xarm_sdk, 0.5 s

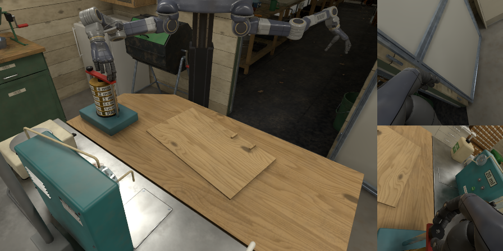R 601 -406 1139, 0 0 -100, 88 48 0, 21, tips 12 28 124, 24 64 125, 7 65 125, -10 40 61, -20 39 55. L 5 855 1069, 0 0 -100, -27 -96 0, 96, tips 15 12 123, 21 -106 124, 4 -106 125, -13 -107 122, -28 -104 102. Base. Camera 1525 -70 1593, -79 0 -61, -2 100 2
right.set_servo_cartesian([601.1, -406.4, 1138.8, -179.8, 0.1, 118.5])
right.set_gripper_position(184)
right.move_thumb(12.3, 28.4, 124.0)
right.move_index(24.2, 63.8, 125.0)
right.move_middle(6.6, 64.5, 125.2)
right.move_ring(-9.5, 40.1, 60.6)
right.move_little(-20.5, 39.1, 54.8)
left.set_servo_cartesian([4.9, 854.7, 1068.5, 180.0, 0.0, -15.6])
left.set_gripper_position(850)
left.move_thumb(15.1, 12.0, 123.1)
left.move_index(21.1, -105.7, 124.2)
left.move_middle(4.0, -106.2, 125.3)
left.move_ring(-12.5, -106.9, 121.5)
left.move_little(-28.1, -104.4, 102.2)
base.move(0.0, 0.0, 0.0)

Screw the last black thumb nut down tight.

right.set_servo_cartesian([602.2, -407.3, 1139.5, -180.0, -0.1, 97.9])
right.set_gripper_position(47)
right.move_thumb(20.3, 59.7, 110.9)
right.move_index(21.2, 48.7, 119.9)
right.move_middle(5.9, 48.4, 118.2)
right.move_ring(-9.5, 41.0, 56.8)
right.move_little(-20.9, 40.2, 51.5)
left.set_servo_cartesian([5.2, 854.6, 1068.7, 180.0, 0.0, -15.6])
